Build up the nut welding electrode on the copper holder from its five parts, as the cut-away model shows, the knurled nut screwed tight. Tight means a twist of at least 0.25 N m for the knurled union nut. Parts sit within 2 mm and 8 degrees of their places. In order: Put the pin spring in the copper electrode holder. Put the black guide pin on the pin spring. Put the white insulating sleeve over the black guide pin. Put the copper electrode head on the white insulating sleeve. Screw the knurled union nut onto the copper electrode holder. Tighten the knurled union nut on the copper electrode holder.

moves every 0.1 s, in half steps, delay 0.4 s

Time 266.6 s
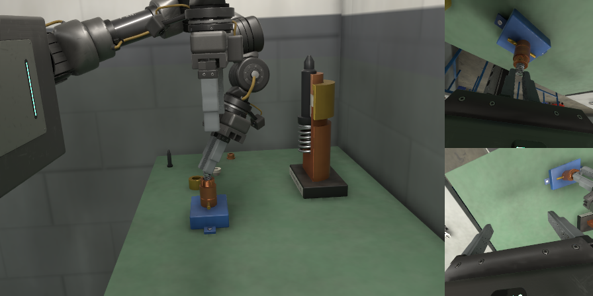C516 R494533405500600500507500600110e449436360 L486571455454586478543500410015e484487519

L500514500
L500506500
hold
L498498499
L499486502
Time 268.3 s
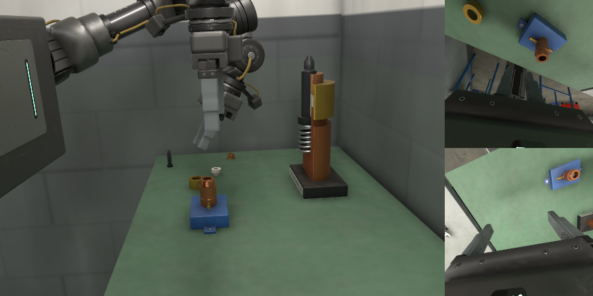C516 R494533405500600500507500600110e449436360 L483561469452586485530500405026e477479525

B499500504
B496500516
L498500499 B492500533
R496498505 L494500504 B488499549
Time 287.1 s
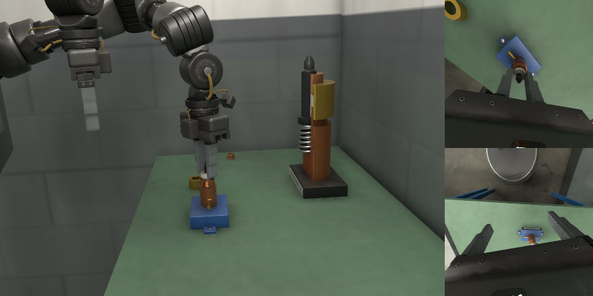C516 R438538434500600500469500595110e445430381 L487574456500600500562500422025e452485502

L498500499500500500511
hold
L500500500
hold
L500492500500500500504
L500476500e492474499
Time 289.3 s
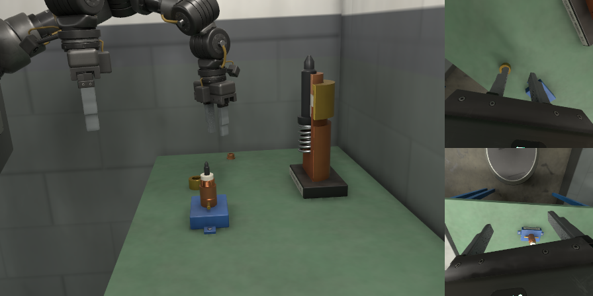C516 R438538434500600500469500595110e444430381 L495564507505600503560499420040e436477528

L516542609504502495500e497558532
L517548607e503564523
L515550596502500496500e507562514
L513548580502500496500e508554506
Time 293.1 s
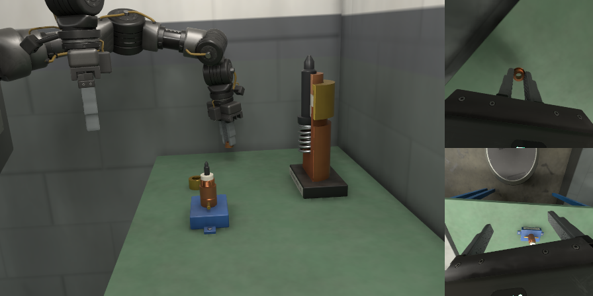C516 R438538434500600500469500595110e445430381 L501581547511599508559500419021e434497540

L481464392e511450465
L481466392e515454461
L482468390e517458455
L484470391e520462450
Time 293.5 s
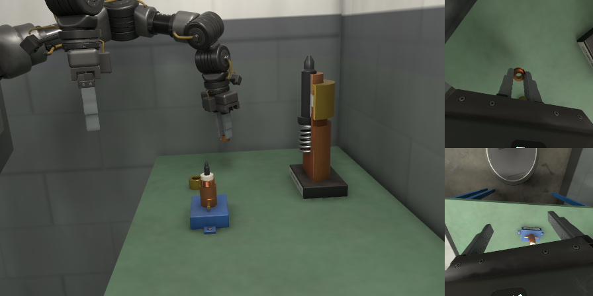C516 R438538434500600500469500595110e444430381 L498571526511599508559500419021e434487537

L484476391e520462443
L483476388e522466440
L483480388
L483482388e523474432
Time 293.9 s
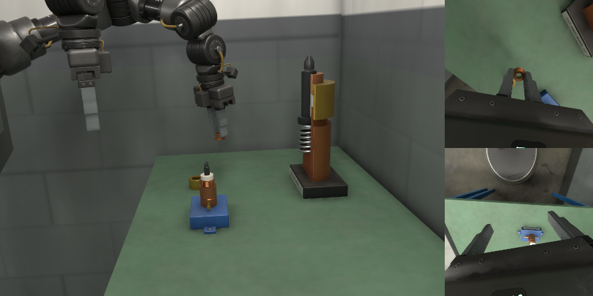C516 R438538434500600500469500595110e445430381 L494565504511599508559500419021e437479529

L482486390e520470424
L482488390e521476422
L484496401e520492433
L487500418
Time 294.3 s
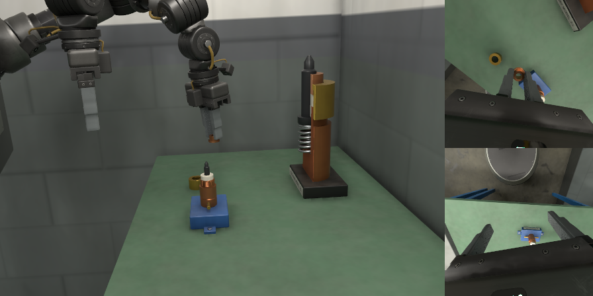C516 R438538434500600500469500595110e444430381 L491561481511599507559500419021e441473516

L490504441
L493504460
L498502480
L498500490
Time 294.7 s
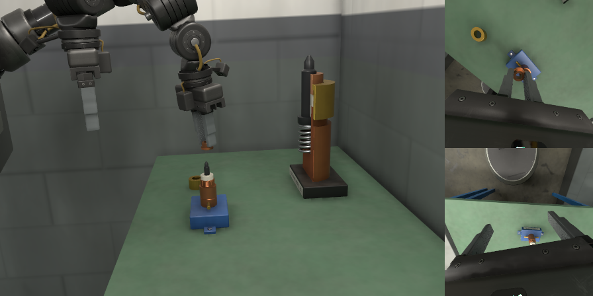C516 R438538434500600500469500595110e445430381 L488560461510599508559500419021e445470502

L500500496
hold
hold
hold
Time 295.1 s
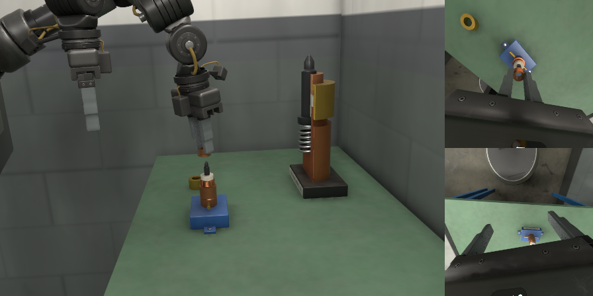C516 R438538434500600500469500595110e444430381 L487560456510599507559500419021e447470498

L503510503
L507522505
L505528504
L502528501
L500526500
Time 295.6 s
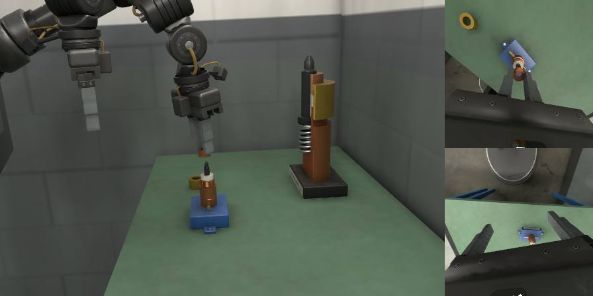C516 R438538434500600500469500595110e444430381 L487561455510599507559500419021e447471498

L498526499
L498524499
L500520500
L500512500
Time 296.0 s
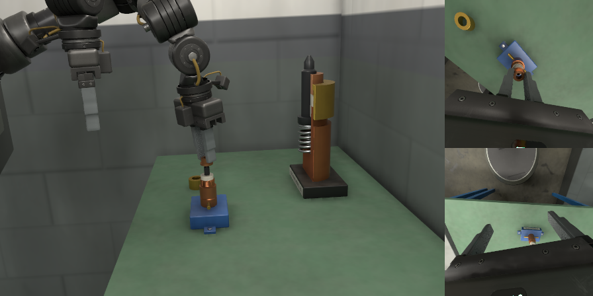C516 R438538434500600500469500595110e444430381 L488567456510599507559500419021e449475498

hold
hold
hold
L500500500500500500510
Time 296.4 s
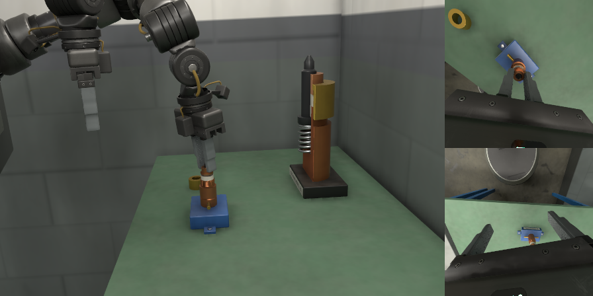C516 R438538434500600500469500595110e444430381 L488571456510599507559500419021e450478498

hold
hold
hold
L500492500500500500527
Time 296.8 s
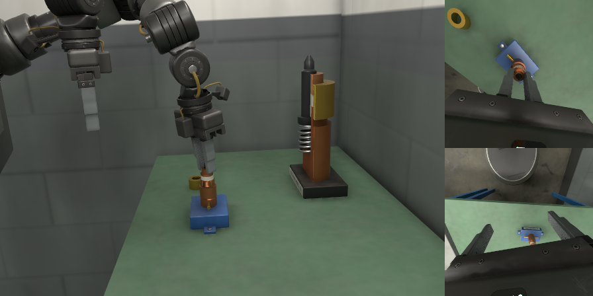C516 R438538434500600500469500595110e445430381 L488571456510599507559500419021e450478498

L500478500
L500464504
L497452512
L491456535499500502500e477466529
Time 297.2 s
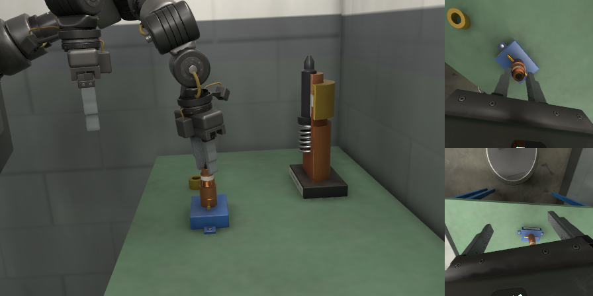C516 R438538434500600500469500595110e445430381 L488571456510599507559500419045e450477498

L485476565498500506500e473478558
L482502588495500507500e473498578
L480520596495500507500
L480534592495500507500
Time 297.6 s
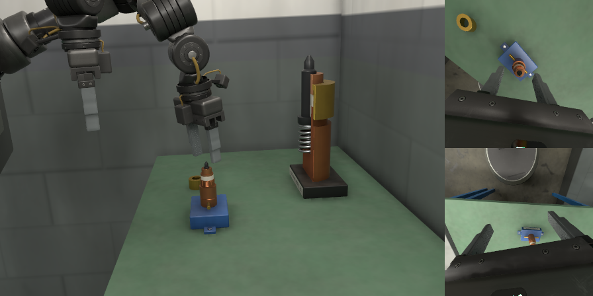C516 R438538434500600500469500595110e445430381 L487562459510599507559500419058e447472501

L481544590497500507500
L482550582498500506500
L483556580498500506500
L484556572496500505500
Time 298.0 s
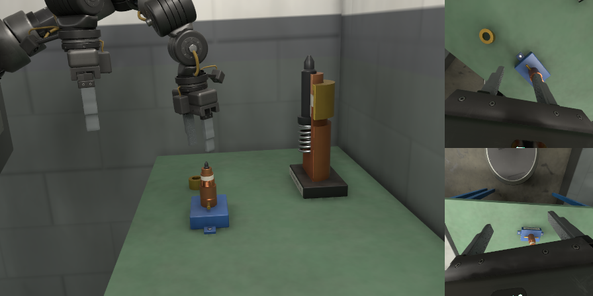C516 R438538435500600500469500595110e445430381 L484565477506600504559499419058e441473517

L487554560
L490544544499500502500e491524527
L493534527499500502500e496516514
L496522514
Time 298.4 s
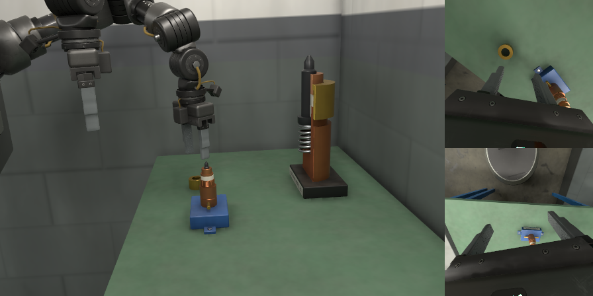C516 R438538434500600500469500595110e445430381 L480576493502600501559500419058e437481530

L498512506
L501504503
hold
L500500500
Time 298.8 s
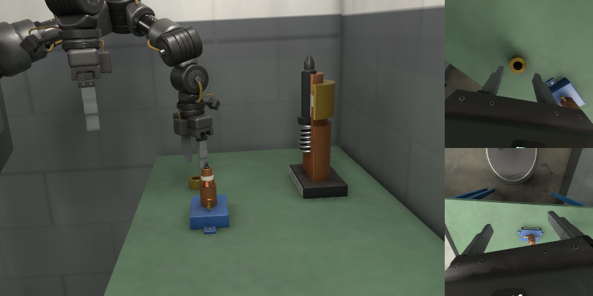C516 R438538434500600500469500595110e445430381 L478584500500600500559500419058e436486534

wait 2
L498518499
L498538499
L500550500
L502546501
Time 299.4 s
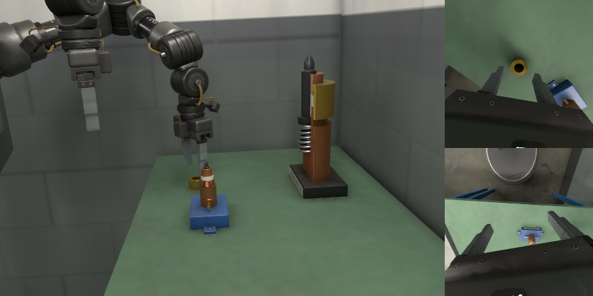C516 R438538434500600500469500595110e445430381 L479584501500600500559500419058e436486535

L500534500
L498522499500500500500
L498512499
hold
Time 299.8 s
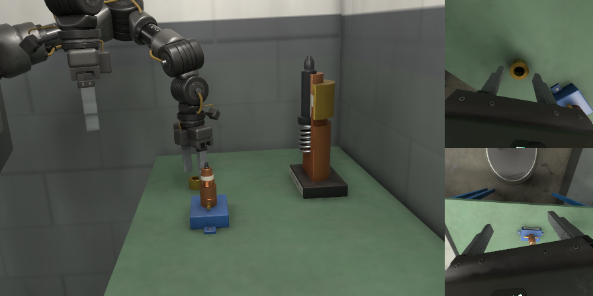C516 R438538434500600500469500595110e445430381 L478592501500600500559500419058e438492535

hold
L500498500500500500460
L500498500500500500460
L500500500500500500460
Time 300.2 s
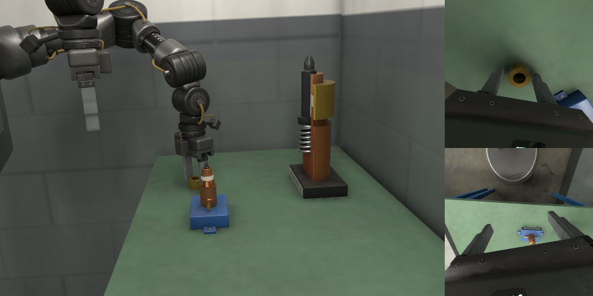C516 R438538434500600500469500595110e445430381 L478596500500600500559500419058e438494534

L500500500500500500460
L500500500500500500490
L500500500500500500490
L500500500500500500490
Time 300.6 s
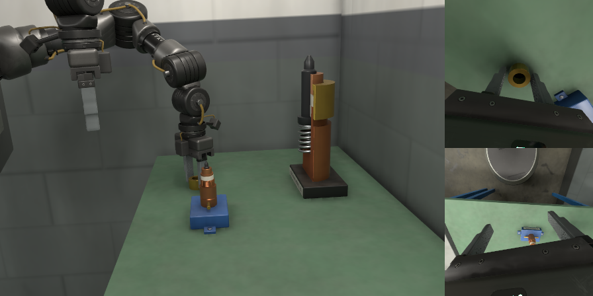C516 R438538434500600500469500595110e445430381 L478596500500600500559500419040e438494534

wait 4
L500486500
L501470498
L502452490
L502440479500498500500
L507428464
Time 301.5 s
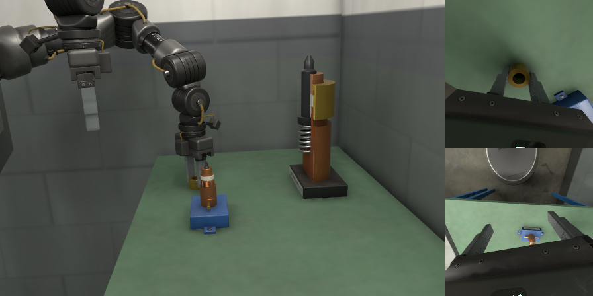C516 R438538434500600500469500595110e445430381 L478595501500600500559500419039e438494535

L510420448500496500500e509446460
L513424434e513446449
L515428426500496500500
L516436418499496502500
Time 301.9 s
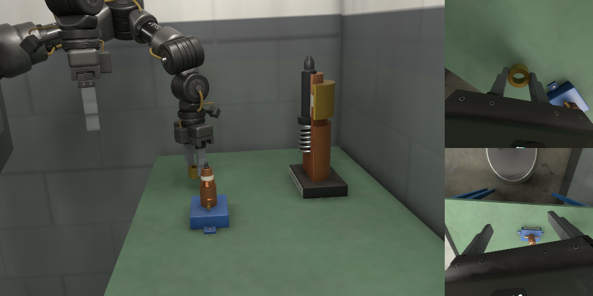C516 R438538435500600500469500595110e445430381 L479584497501600500560499420039e437487533

L517444416499494502500
L518452412500494500500
L518460412
L516472418500496500500
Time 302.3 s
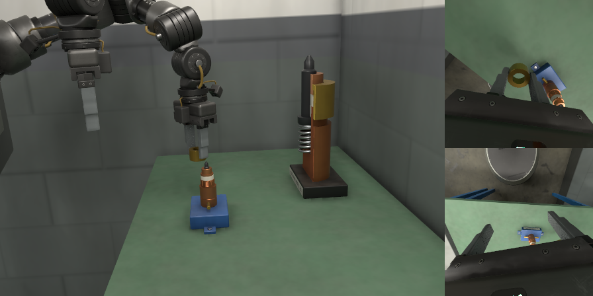C516 R438538434500600500469500595110e444430381 L482569482500600500562500421039e440477522

L514484428
L512494446
L507502464500498500500e508498466
L503504482
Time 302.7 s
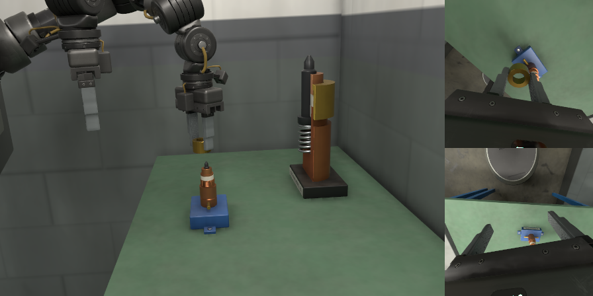C516 R438538434500600500469500595110e444430381 L486561465500600500564500424039e445473508

L501502492
hold
hold
hold
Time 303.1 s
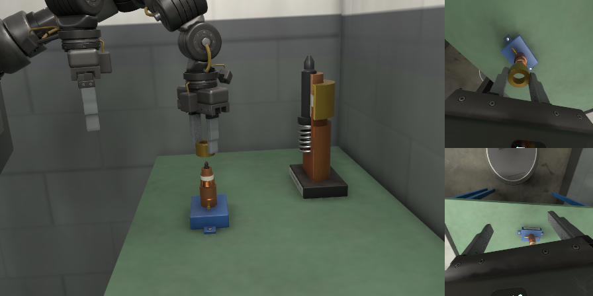C516 R438538434500600500469500595110e444430381 L487561456500600500566501425039e447473500

L501516498
L499532497
L498542499
L498542499
L500538500
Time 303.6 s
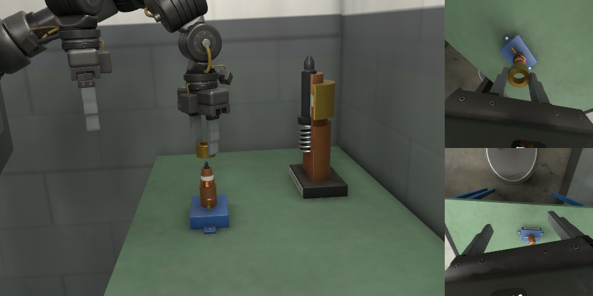C516 R438538434500600500469500595110e444430381 L488561456500600500566500425039e448473499

L500530500498496499500
L499520502498472499500
L498512504501446498500
L496504500501434498500
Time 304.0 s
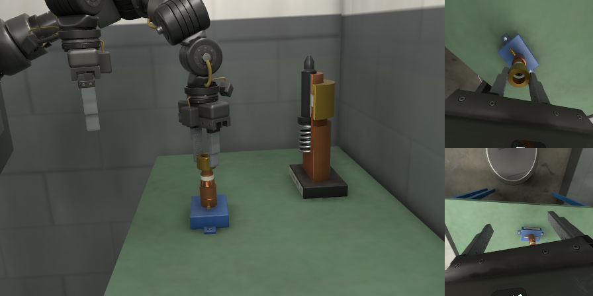C516 R438538434500600500469500595110e444430381 L487569455499600500566501425039e450479500

L493504495500432500500
L501504494499430502500e504502491
L507504494501430503500e502494486
L509504499500430500500e501498492
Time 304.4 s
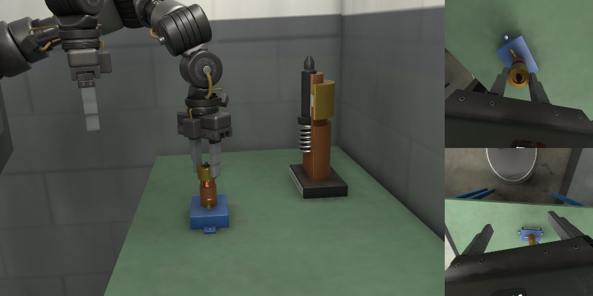C516 R438538434500600500469500595110e444430381 L487573456501600500582500443039e451483502

L506504507500430500500e500506504
L499504506500430500500e498498506
L494504504500430500500
L494502498500432500500
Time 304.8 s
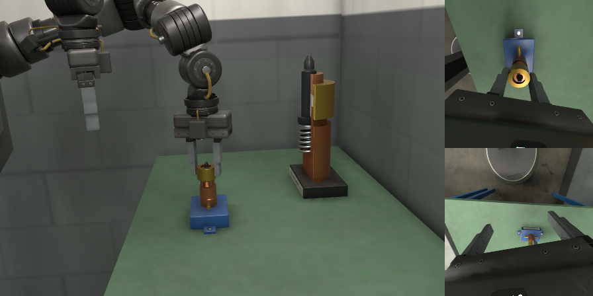C516 R438538434500600500469500595110e445430381 L488573455500600500599500489039e452483500

L498502495500432500500e502502496
L502502496499430502500e499492491
L503502499499430502500
L502498501500430500500e501506503
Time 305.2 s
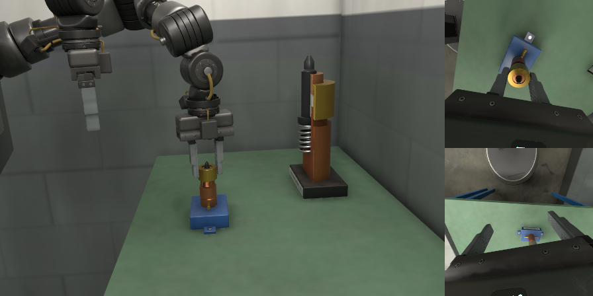C516 R438538434500600500469500595110e444430381 L487574456500600500593500537039e452484501

L500498500501430498500e497492501
L500498500499430497500
L498500499500436500500
L498500499499458502500
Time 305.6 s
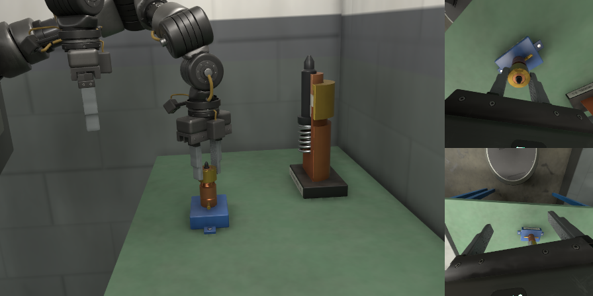C516 R438538434500600500469500595110e444430381 L488574456499600500564500577039e452484501

hold
L501498498500496500500
hold
hold
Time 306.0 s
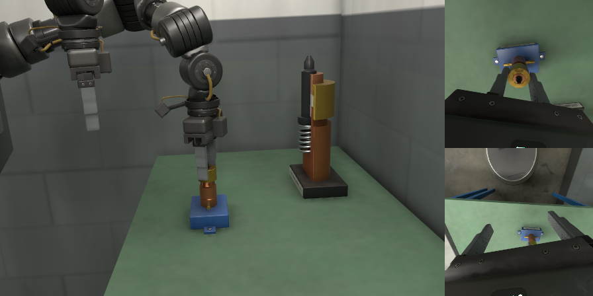C516 R438538434500600500469500595110e444430381 L488574456500600500522500597039e452485501

L499498497498550499500e496482494
L498500499498600499500
L498500499500626500500
L498500499500626500500
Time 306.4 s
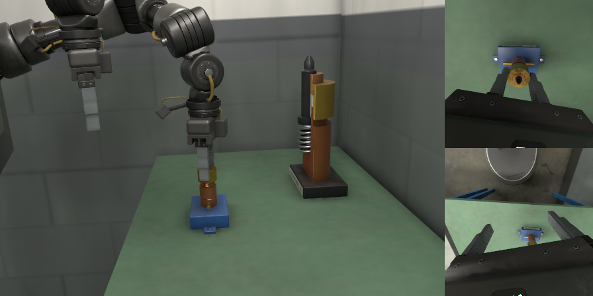C516 R438538434500600500469500595110e444430381 L488574456500600500519500598039e452485501

L498500499500628500500e492468483
L498500499500628500500
L498500499500628500500
L500500500500628500500
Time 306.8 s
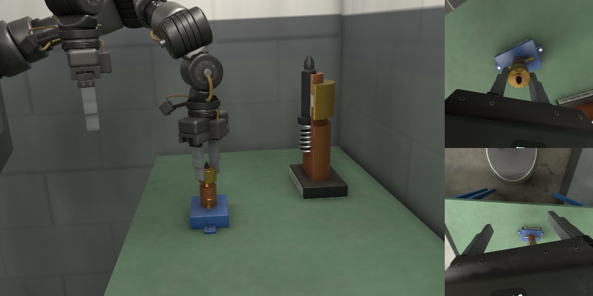C516 R438538434500600500469500595110e444430381 L488574456500600500575500566039e451480499

L500500500500628500500e492472479
L500500500500628500500
L500500500500626500500
L501500498500626500500e498490490
